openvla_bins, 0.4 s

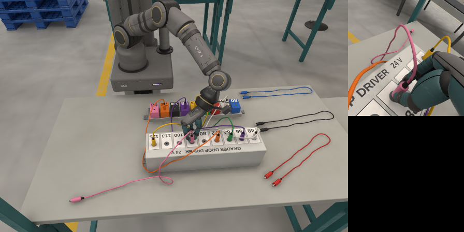R 63 76 794, 8 86 50, -97 18 -16, 1, tips 12 30 104, 14 49 106, 6 38 53. Base. Camera 748, -1 -69 -72

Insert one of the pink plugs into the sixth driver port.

128 129 129 128 128 128 0 128 128 128 128 128 128 128 128 128 128 128 128
